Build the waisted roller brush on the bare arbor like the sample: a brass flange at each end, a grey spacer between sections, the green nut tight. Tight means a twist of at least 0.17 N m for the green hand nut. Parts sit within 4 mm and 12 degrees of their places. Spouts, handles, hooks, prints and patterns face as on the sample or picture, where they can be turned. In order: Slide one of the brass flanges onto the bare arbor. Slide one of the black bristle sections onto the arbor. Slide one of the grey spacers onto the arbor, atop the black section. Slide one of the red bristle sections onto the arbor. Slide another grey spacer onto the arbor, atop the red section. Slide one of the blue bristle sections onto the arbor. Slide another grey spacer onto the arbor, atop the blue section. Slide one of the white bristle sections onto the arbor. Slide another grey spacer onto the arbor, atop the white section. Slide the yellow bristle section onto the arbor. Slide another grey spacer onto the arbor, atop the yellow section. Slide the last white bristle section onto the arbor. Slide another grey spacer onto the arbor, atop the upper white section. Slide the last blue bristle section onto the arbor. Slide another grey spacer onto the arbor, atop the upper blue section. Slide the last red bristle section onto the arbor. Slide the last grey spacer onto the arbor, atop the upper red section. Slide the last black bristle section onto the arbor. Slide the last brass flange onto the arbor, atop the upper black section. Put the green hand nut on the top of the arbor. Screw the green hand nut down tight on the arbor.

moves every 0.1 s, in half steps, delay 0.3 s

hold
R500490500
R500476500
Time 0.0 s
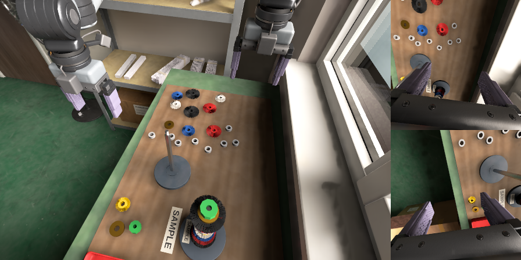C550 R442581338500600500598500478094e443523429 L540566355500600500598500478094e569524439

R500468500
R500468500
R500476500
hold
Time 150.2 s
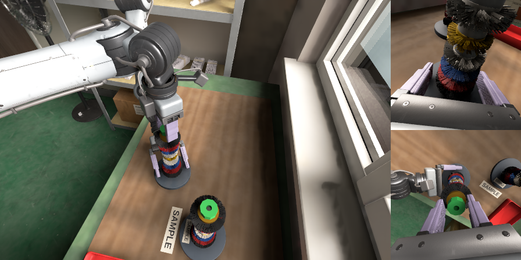C550 R485590329500600500563500422044e409539294 L487638325531545416406500466087e454539419

R498500501500392500500
R498502501501392502500
R496502501501390502500
R498500501500390500500
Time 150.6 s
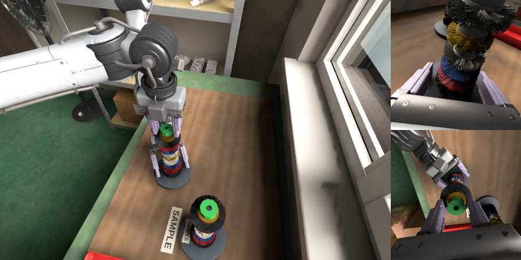C550 R485590329500600500600500495044e403540296 L486638325531545416406500466087e454539419

R498500501502392499500
R498500501502392499500
R496500501500390500500
R498500501498390501500
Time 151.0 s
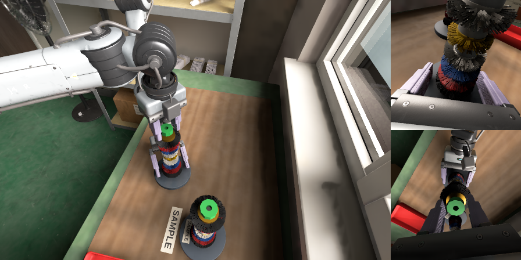C550 R485590328500600499571501571044e400540299 L487638325531545416406500466087e454539419

R498502501500390500500
R496502501501390502500
R497500503501390502500
R498500501500392500500
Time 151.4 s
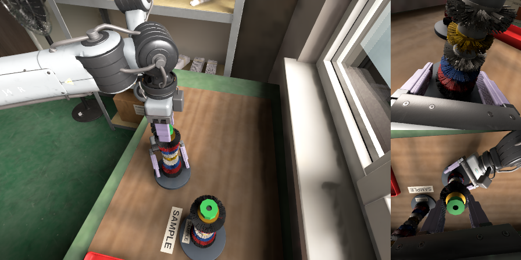C550 R485589328500600500495500600044e398541302 L486638325531545416406500466087e454539419

R498500501500392500500
R498502501500390500500
R499500503500390500500
R498500501500392500500
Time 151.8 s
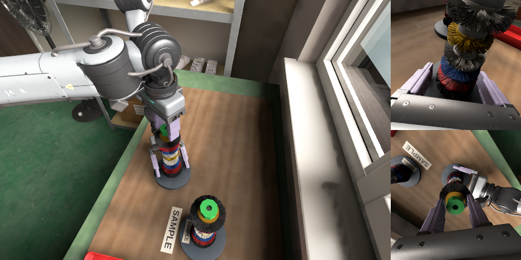C550 R485589329500600500423500563044e398540306 L487638325531545416406500466087e454539419

R498500501500392500500
R498502501500390500477
R498500501500390500500
R498500501500398500500e506498510
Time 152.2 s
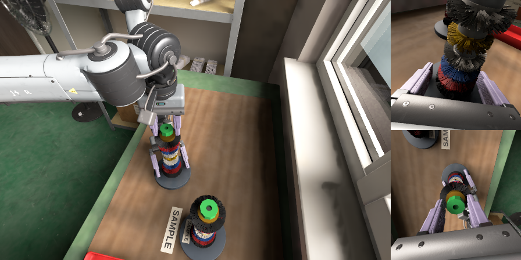C550 R485589329500600500401500485044e400540311 L487638325531545416406500466087e454539419

R498500501498438501500
R496502500498480501500
hold
R498500501500500500500
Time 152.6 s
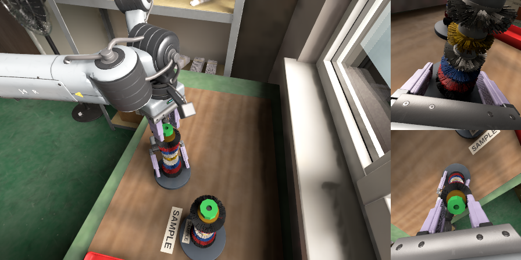C550 R485589329500600500443500418039e403539315 L487638325531545416406500466087e454539419

hold
R499500503500500500490
hold
hold
R498500501500546500500
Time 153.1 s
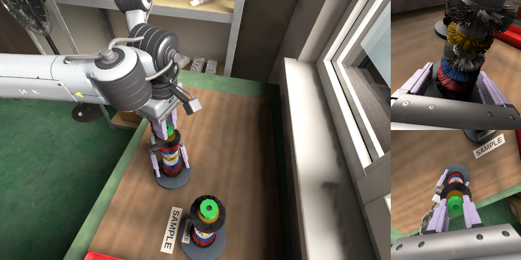C550 R485589328500600500451500413029e403539315 L486638325531545416406500466087e454539419

R498500501500594500500
R498500501500610500500
R498500501500610500500
R498500501500608500500
R498500501500608500500
